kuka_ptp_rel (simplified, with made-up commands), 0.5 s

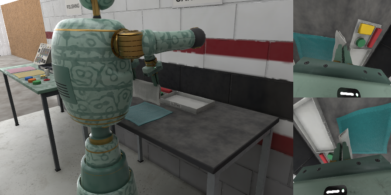R joints 97 21 -105 124 -141 98 169, 367 -48 180, 25 -1 -97, -97 4 -25, 6. L joints 83 47 -92 134 -151 105 143, 374 163 179, 25 -1 -97, 97 -4 25, 4. Torso joints 385. Base. Camera -536 -982 546, 62 71 -33, 74 -67 -4

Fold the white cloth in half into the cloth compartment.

R: PTP_REL {A1 0.22, A2 8.28, A3 -0.68, A4 -10.33, A5 1.07, A6 -7.98, A7 -14.23}
R: GRIP(0.5)
L: PTP_REL {A1 0.42, A2 -12.11, A3 1.81, A4 -18.96, A5 -0.36, A6 -2.91, A7 -4.37}
L: GRIP(1.4)
